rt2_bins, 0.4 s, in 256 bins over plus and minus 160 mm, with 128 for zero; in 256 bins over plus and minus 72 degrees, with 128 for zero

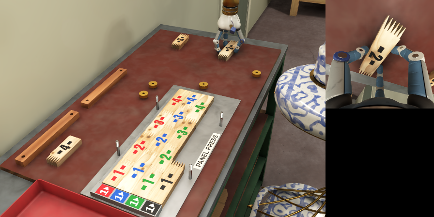R 483 -234 33, 0 0 -100, 100 -6 0, 58, tips 0 -37 147, 32 19 147, -31 19 147. Base. Camera 89 1117 722, 38 -72 -58, -90 -44 -3

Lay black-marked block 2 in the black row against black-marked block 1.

0 128 128 134 128 128 128 185 128 134 127 122 124 127 133 125 127 128 128 128
